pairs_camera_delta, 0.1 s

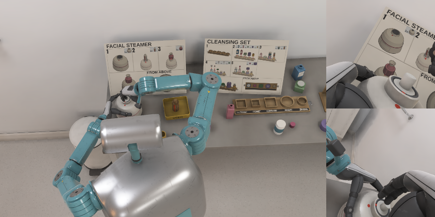R -152 -29 1736, 5 55 84, -83 -44 34, 76, tips 15 1 124, 21 92 126, 4 92 126. L -196 -20 1856, 86 -19 48, 45 74 -51, 96, tips 16 20 119, 22 -114 119, 4 -115 121. Base. Camera 1604, -5 -55 -83

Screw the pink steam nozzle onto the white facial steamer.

R: position x=+12 y=+15 z=-10 rotation rx=-0.8 ry=-5.1 rz=-7.7 thumb thumb_x=+0 thumb_y=+0 thumb_z=+0 index index_x=+0 index_y=+0 index_z=+0 middle middle_x=+0 middle_y=+0 middle_z=+0 | L: position x=+1 y=+1 z=+2 rotation rx=-0.4 ry=+0.1 rz=+0.0 thumb thumb_x=-1 thumb_y=-32 thumb_z=+6 index index_x=-1 index_y=+15 index_z=+5 middle middle_x=-1 middle_y=+19 middle_z=+3 | base forward=+0 left=+0 turn_left=+0.0
